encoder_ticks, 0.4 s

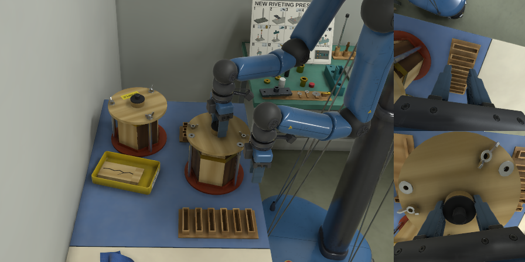R joints -43 27 76 0 -103 20, 453 139 214, 0 0 -100, -40 92 0, 52. L joints 27 -10 124 0 -113 -16, 329 338 216, 0 -1 -100, -18 98 -1, 30. Torso joints 828. Base. Camera 448 1275 1149, 5 -76 -64, -99 -11 5
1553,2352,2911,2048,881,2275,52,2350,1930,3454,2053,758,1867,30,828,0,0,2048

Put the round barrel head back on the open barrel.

1553,2349,2895,2048,901,2276,42,2350,1929,3455,2053,758,1867,30,828,0,0,2048
